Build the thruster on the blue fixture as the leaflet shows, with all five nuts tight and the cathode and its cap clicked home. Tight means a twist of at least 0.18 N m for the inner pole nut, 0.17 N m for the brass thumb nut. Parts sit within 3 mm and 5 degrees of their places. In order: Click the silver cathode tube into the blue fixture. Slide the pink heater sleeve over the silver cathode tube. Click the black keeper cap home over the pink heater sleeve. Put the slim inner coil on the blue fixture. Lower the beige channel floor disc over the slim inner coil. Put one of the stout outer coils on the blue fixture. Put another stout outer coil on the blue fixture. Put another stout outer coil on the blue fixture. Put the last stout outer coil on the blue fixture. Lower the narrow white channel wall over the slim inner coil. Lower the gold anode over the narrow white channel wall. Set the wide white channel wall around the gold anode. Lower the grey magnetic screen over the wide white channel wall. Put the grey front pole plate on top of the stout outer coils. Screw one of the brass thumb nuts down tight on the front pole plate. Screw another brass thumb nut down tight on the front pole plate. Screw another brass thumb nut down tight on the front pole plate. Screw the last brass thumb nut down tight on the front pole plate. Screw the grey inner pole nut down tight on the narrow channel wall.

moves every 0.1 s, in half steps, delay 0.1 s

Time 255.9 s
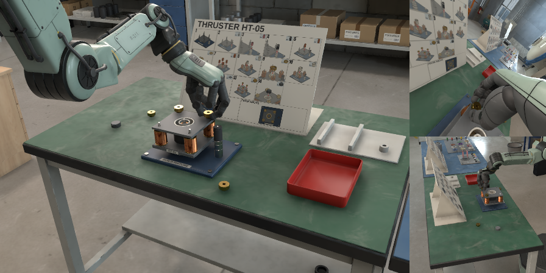C529 R496615497500600501590500457015t521539648i531572649m508575650r487552567e439555424

R500500500497584501500
R500500500497580501500
R501500498499578502500
R499498497499556502500
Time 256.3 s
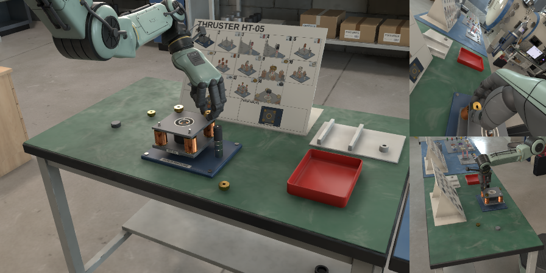C529 R497615497501600500548500412015t520539648i531572649m508574650r487552567e447543443

R499498497499524502500
hold
hold
Rt499514496
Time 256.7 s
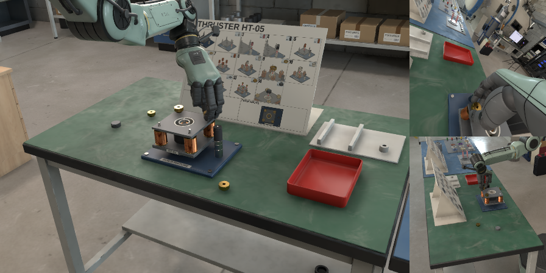C529 R497615497500600500538500408015t520539648i531572649m508574649r487552567e450539446

Rt499507498i499497499m500496498
Rt500500499i500501500m500501500
R498500499500496500500t500499500
R498500499500490500500i500501500m500501500
R497500501502464501500t499500500i500501500m500501500
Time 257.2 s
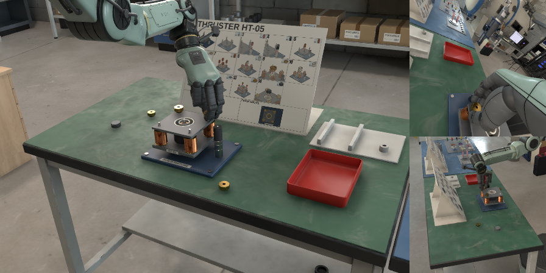C529 R496615497500600499541499409019t521536648i531573650m508575650r487552567e449540445

R497500501503436499500t500499500i500502500m500502500
R498500499501422498500t500496500i500504500m500504500
R498500499501416498500t500497500
R498500499501414498500
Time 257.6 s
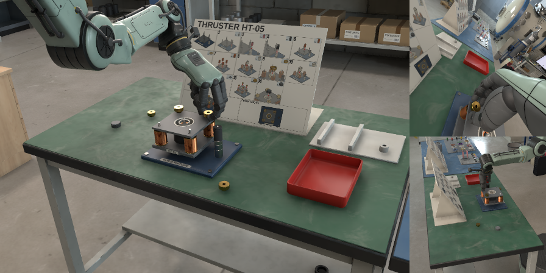C529 R496615497499600499582500443026t520533648i531577650m508579650r487552567e441552430

R500498500501414498500i500502500m500501500r500498505
R500498500501414498500t499499500m500501500r500499506
R501498498504420498500i499502500r500499506
R501498498504424498500r500499506
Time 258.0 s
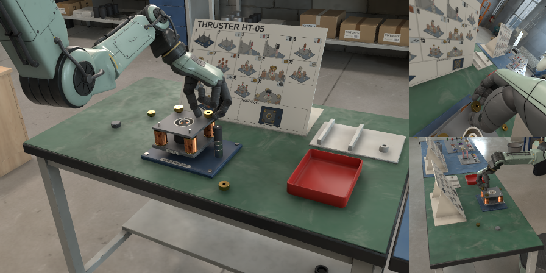C529 R496615496499600499600501502028t520533648i531579650m508580650r487550573e436560411

R501498498503428499500r500499505
R500496500503432499500r500498505
R500496500504436498500
R501498498502440497500
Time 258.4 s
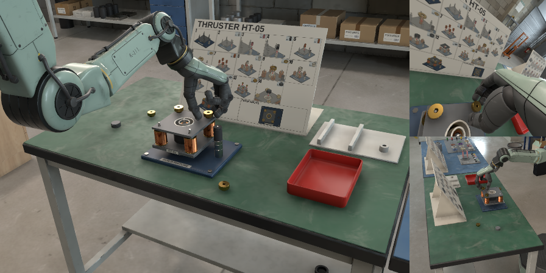C529 R496616496499600499586501551029t520532648i530580650m508580650r487548579e434563401

R503496499501442498500
R503496499503444499500
R503496499503446499500
R503498499503446499500
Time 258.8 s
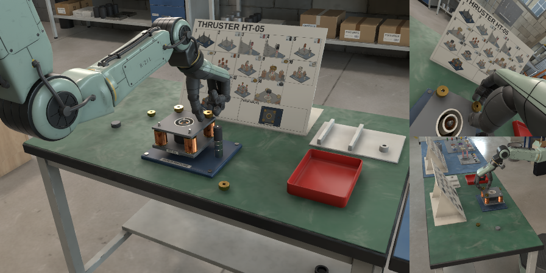C529 R496615496500600499557501582029t520532648i530580650m508580650r487548579e435563397

R503498499503444499500
R503498499500444500500
R503498499500442500500
R503498499500440500500
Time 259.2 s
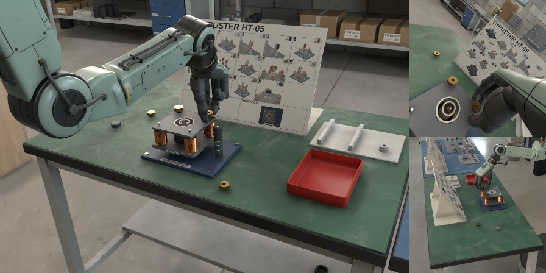C529 R496615496500600500517500599029t520532648i530580650m508580650r487548579e440562400

R503500499500436500500
R503500499500432500500
R504498500499428502500
R503498502499424502500
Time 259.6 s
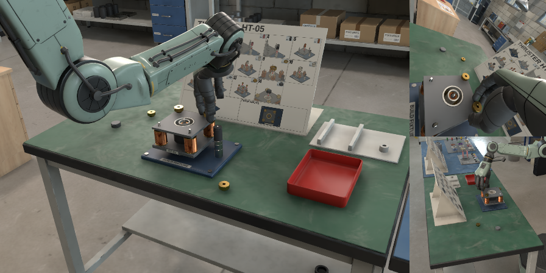C529 R496615496501600500466500594029t520532648i530580650m508580650r487548579e450558408

R503500502499418502500
R502500501499416502500
R502498501500418500500
R502498501498420499500
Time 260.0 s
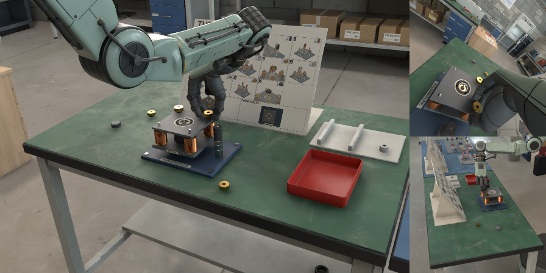C529 R497615496500600501417499556029t520532648i530580650m508580650r487548579e464548422

R502498501498424499500
R502498501497428501500
R499498502497434501500
R499498502498458499500
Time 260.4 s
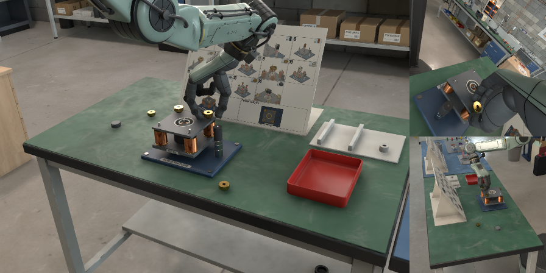C529 R497615496499600501400499504029t520532648i530580650m508580650r487548579e474534438

R500498500498484499500
hold
hold
Rm500499500
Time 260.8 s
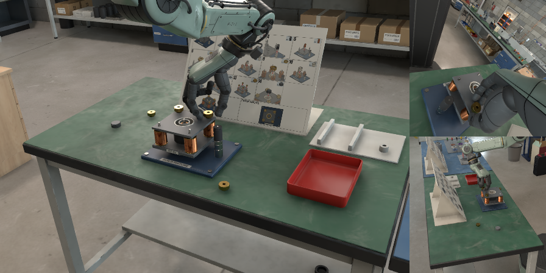C529 R497615496500600500400500497029t520532648i530580650m508580650r487548579e474531440

R502500501500506500500t500503500i500497500m500496500
R500500500500530500500t500506500i500493500m500495500
R499502497500552500500t500509500i500491500m500495500
R498502496500564500500t500503500i500496500m500495500
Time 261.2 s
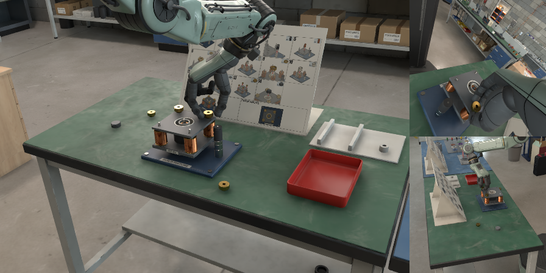C529 R497615496500600500403500524019t519538649i531574650m508576650r487548579e472538434

R499500497500572500500t500499500i501500500m500499500
R499500497500578500500t502505498i499498499m500496498r500501499
R500502500501582498500t502512496i499495498m500493496r500500496
R500502500503586499500t502516495i499492497m500491496
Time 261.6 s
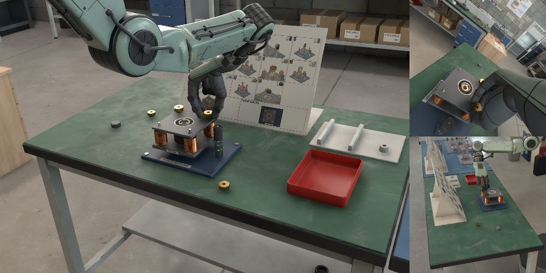C529 R496615496500600499428501569017t520539648i530574650m508576650r487549578e461551419

R498500499503584499500t501514496r500500496
R498500499503580499500t500514496i499493498r500500497
R500500500501576498500r500500497
R500500500500572500500m499491497r500501497
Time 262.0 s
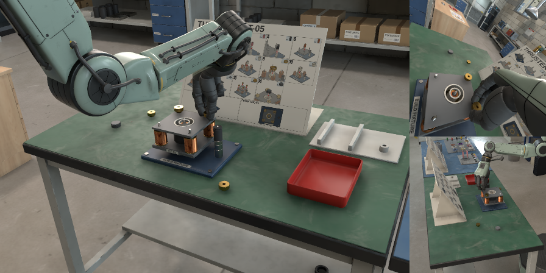C529 R496615496500600499481500598016t520540648i531573649m508576650r487548573e447560406

R500500500501568498500r500501497
R500500500501562498500
R500500500501558498500r500501497
R500500500501558498500
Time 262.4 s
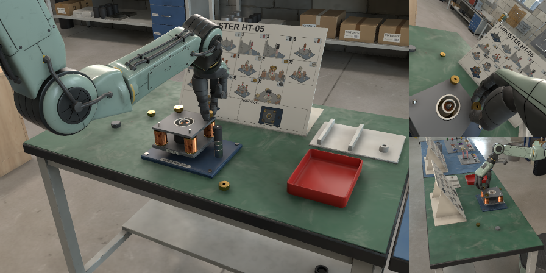C529 R496615496500600500529500596016t520540648i531573649m508575650r487550570e438563399

R500500500501556498500
R500500500500554500500m500492497r500501498
R500498500500554500500
R500500500500556500500
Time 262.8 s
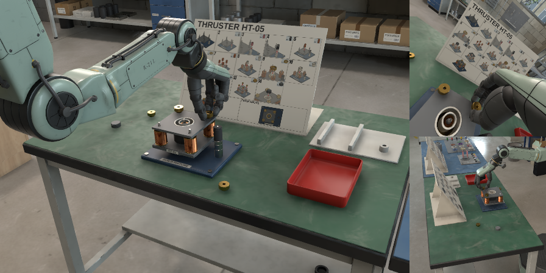C529 R496615496500600500566500575016t520539648i531573649m508575650r487551567e434563398

R501500498500556500500
R501498498498556499500
R500500500498560499500
R500500500500562500500
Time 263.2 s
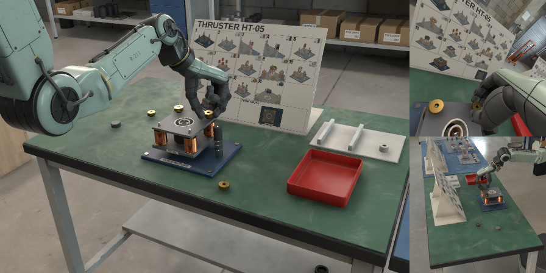C529 R496615497500600500592500539016t520539648i531573649m508575650r487551567e434562402

R501500498499566502500
R501500498499572502500
R500500500497576501500
R500500500497580501500
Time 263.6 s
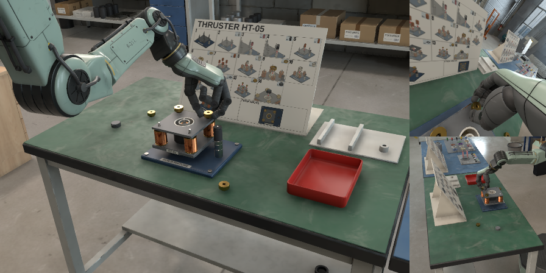C529 R496615497500600501599500486016t521539648i531573649m508575650r487551567e436559415

R500500500499582502500t499513496r500501500
R501500498499584502500
R501500498497584501500
R501500498497580501500
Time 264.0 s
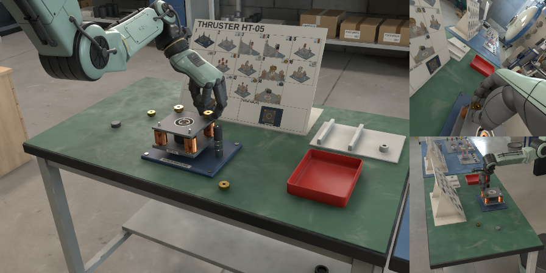C529 R496615497500600500565500424016t520539648i531573649m508575650r487552567e443549435

R501500498499576502500
R499500497499554502500
R499498497
hold
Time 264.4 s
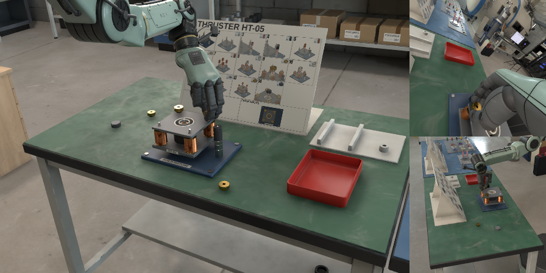C529 R497615497500600500538499408016t520539648i531572649m508575650r487552567e450539446

Rt498514495
Rt498513496i499495498m500494497
Rt499506498i499498499m500497499
R498500499t501500500i500501500m500501500
hold
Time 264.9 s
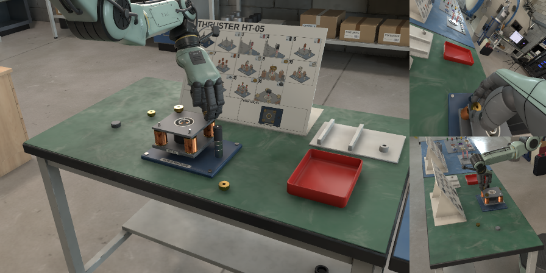C529 R497615497500600499538499408017t520538648i531573649m508575650r487552567e450539446

R498500499502496501500t500499500i500501500m500501500
R498500499503472499500i500501500m500501500
R498500499501442498500t499498500i500502500m500502500
R498500499501424498500t499497500i500504500m500503500
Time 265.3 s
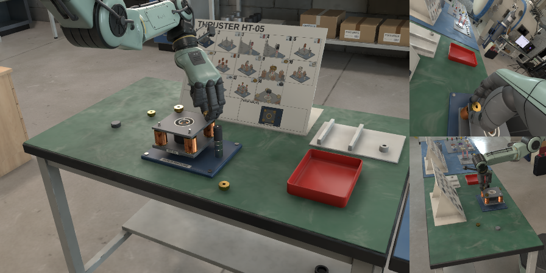C529 R496615497500600500557500418021t521536648i531575649m508577650r487552567e446545440

R497500501500418500500t499497500i500503500m500503500
R497500501501414498500i500503500r500499503
R500500500501414498500m500502500r500498505
R501498498501414498500m500501500r500497507
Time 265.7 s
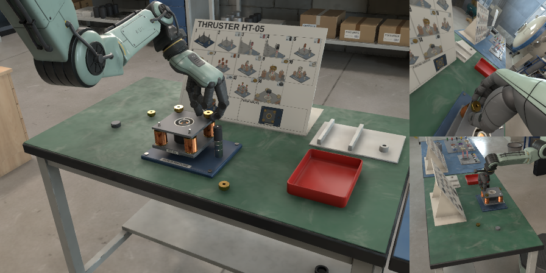C529 R496615497499600499594501467027t520533648i531579649m508580650r487551570e438556422

R501498498504418498500
R499498497504422498500r500499504
R501498498501428498500t500499501
R501498498501432498500i500501501r500500502
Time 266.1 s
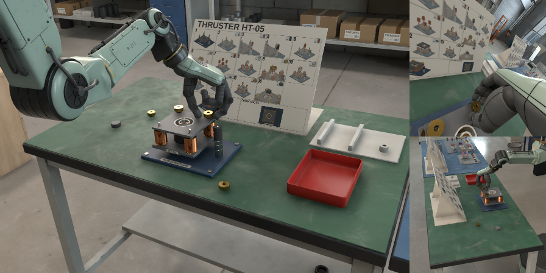C529 R496616496499600499597501525028t520533648i531579649m508580650r487549575e435562406

R500498500504436498500r500500502
R501498498504438498500
R503498499503442499500t499499500
R503498499503444499500
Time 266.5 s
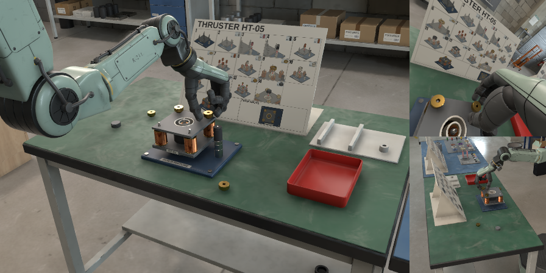C529 R496615496499600499575501566028t520533649i531580650m508580650r487549577e434563399

R503498499501444498500t498499500
R503498499501444498500
R503498499503444499500
R503498499503442499500
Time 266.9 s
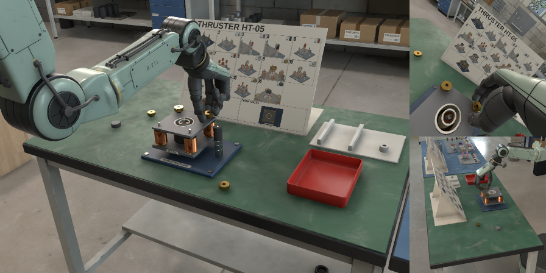C529 R496615496500600499542501591029t519532649i531580650m508580650r487549577e436563398

R503498499501442498500
R503500499501440498500
R504500500502436501500
R504500500500432500500t501500500i500500499
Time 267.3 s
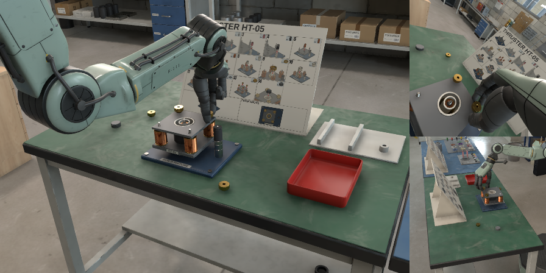C529 R496615496500600500497500600029t519532649i531580650m508580650r487549577e444561403

R504500500500428500500
R502500501500424500500
R503498502500420500500
R503498502500416500500
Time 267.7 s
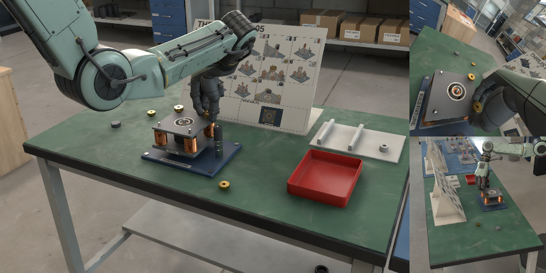C529 R496615496500600500443500582029t520532649i531580649m508580650r487549577e456555414

R503498502500416500500
R503498502500418500500r500500501
R502498501498422499500
R501498503498428499500i500500501r500500501
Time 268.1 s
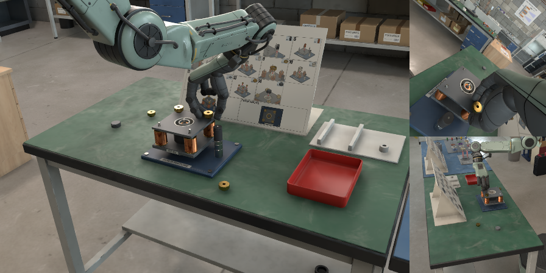C529 R497615496500600501406500534029t520532649i531580649m508580650r487549578e469543429

R501498503498432499500r500500501
R501498503500448500500
R502500501500476500500
R500500500498494499500
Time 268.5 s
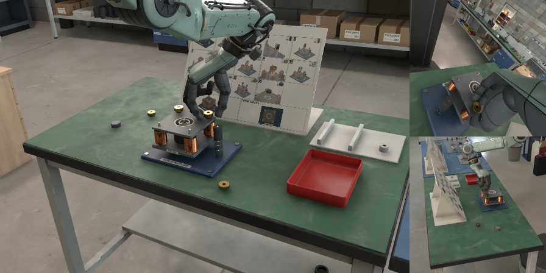C529 R497615496500600501400500498029t520532649i531580650m508580650r487549579e474532440

hold
hold
Rt500504500i500495500m500497500r500500501
R502500501500506500500t500505500i500494500m500495500
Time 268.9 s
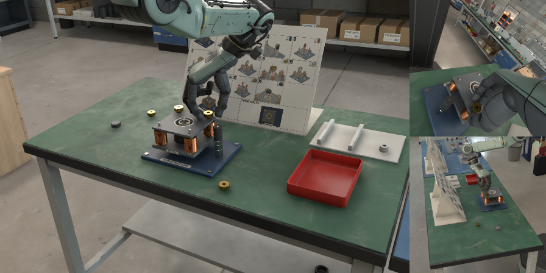C529 R497615496500600500400500497028t520533649i531580650m508580650r487549579e474532440

R500500500500530500500t500505500i500493500m500495500
R499500497500552500500t500504500i500494500m500495500
R499500497502564501500t500504500i500499500m500499500
R501502498502572501500t501510497i499494498m500495498r500500499
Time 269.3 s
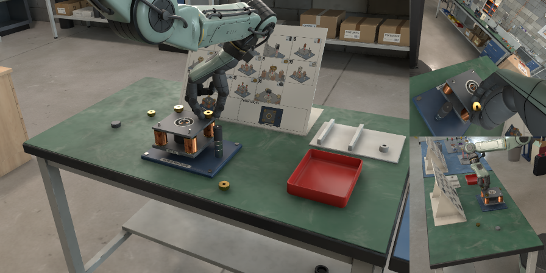C529 R497615496500600500405500531018t519537649i531573651m508576651r487549580e470541431

R500502500500578500500t503524491i498488495m499488494r500500496
R500502500501582498500t504534485i497482493m499481491
R498500499503586499500r500500496
R498500499503584499500t504536484i496481493m499480491r500500497
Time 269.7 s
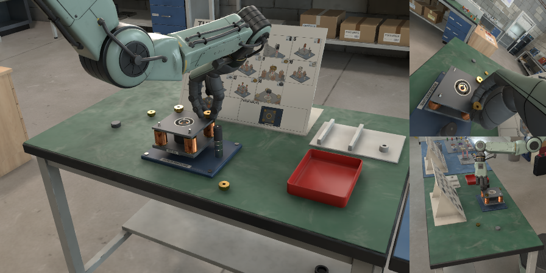C529 R496615496500600499440500580014t520540648i532571650m509575649r487549576e458554415

R500500500501580498500t505536484r500500497
R500500500501576498500t505534485i496482493r500500497
R500500500501572498500t504531487i496483494m498482492r500501497
R500500500501566498500t504529488i496485494r500501497
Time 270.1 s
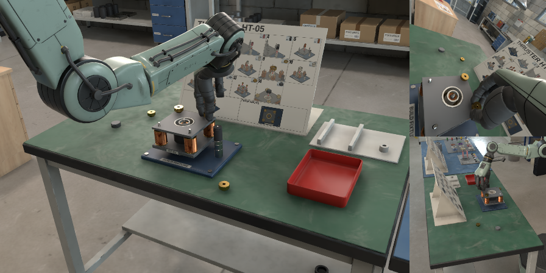C529 R496615496499600500495500600013t520541648i532571650m509575650r487549572e444561403

R500500500501562498500t504527489i496486494m499484493r500501497
R502500501501560498500t503525491i497487495m500486494r500501497
R503498499500556500500t503524491
R501498498500554500500t503525491r500501498
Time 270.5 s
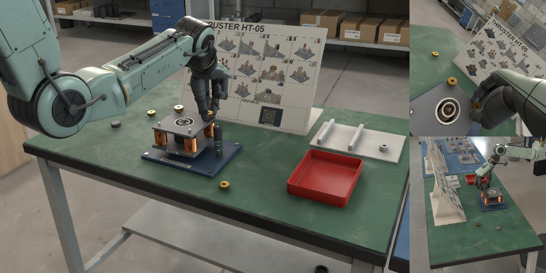C529 R496615496499600500540500592014t520540648i532572650m508575650r487550568e437563398

R500500500498556499500t502524491r500501499
R500498500498556499500
R501498498501554498500t502526490i497486495
R501500498501554498500
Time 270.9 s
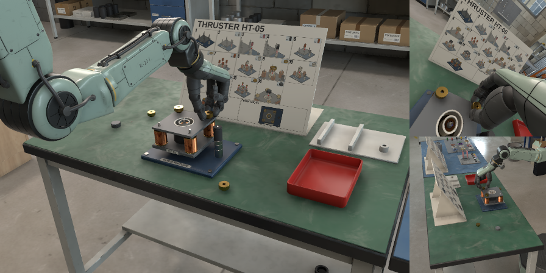C529 R496615496500600501574500567014t521540648i532572650m508575650r487551567e434563398

R500500500498556499500t502527490i497485495m499485494
R500500500497560501500
R501500498499562502500
R501500498500568500500
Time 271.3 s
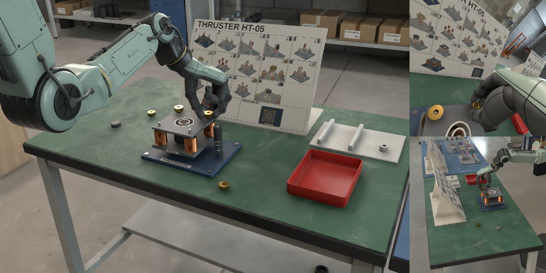C529 R496615497500600501596500528014t520540648i532571650m508575650r487551567e434562404

R501500498498572499500t502525491i496487495m499486494
R501500498497576501500
R501500498499580502500t502523491i497488495m499487494
R501500498499582502500t502523492m500488495
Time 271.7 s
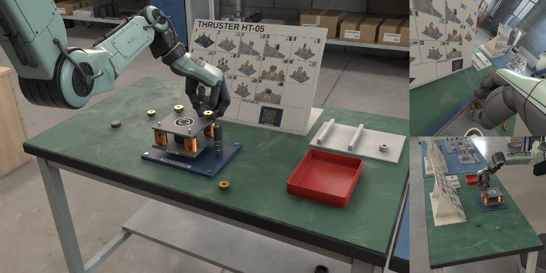C529 R496615497501600501596500470014t520540648i531572650m508574650r487551567e438557420

R501500498499582502500t502524491
R501500498499582502500t502528490i497486495m500486494
R501500498499580502500t502528489
R501500498499576502500
